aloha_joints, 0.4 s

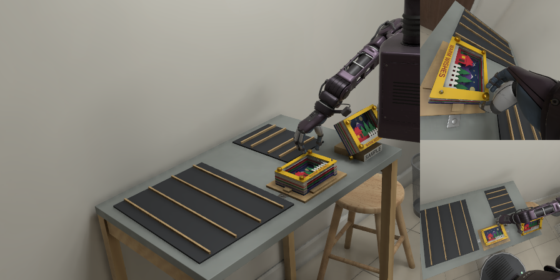R joints 79 69 -113 130 39 -36 40, 379 -155 72, 0 1 -100, 73 68 1, 30, tips 12 18 105, 18 61 105, 3 61 105, -11 61 102, -23 62 91. Torso joints 685. Base. Camera -205 1254 834, 51 -75 -42, -85 -51 -11
[1.372, 1.197, -1.967, 2.271, 0.681, -0.628, 0.704, 0.37, 0.012, 0.018, 0.105, 0.018, 0.061, 0.105, 0.003, 0.061, 0.105, -0.011, 0.061, 0.102, -0.023, 0.062, 0.091, 0.685, 0.000, 0.000, 0.000]

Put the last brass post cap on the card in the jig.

[1.455, 1.227, -1.993, 2.284, 0.816, -0.613, 0.574, 0.38, 0.012, 0.018, 0.105, 0.018, 0.061, 0.105, 0.003, 0.060, 0.105, -0.011, 0.061, 0.102, -0.023, 0.063, 0.091, 0.685, 0.000, 0.000, 0.000]
